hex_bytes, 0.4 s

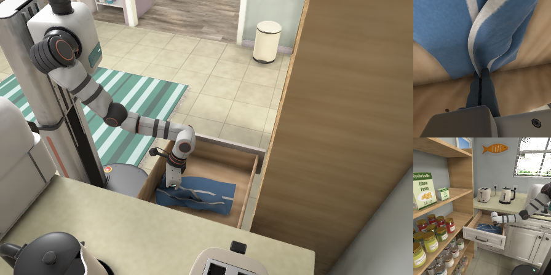R -140 938 693, -41 89 -19, 10 -17 -98, 2. Camera 1699, 2 70 71, 100 -3 0

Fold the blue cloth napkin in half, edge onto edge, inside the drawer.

8057EC7FC74379379CFFF
